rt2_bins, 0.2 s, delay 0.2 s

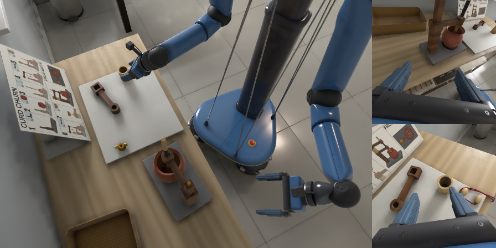R 422 -415 129, 20 -68 -70, -96 -28 0, 65. L 559 289 212, 42 -71 -57, -86 -50 -1, 94. Base. Camera 822 215 1054, -34 -28 -90, -61 80 -2

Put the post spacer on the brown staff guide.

0 121 114 121 128 128 128 79 128 128 128 128 128 128 0 128 128 128
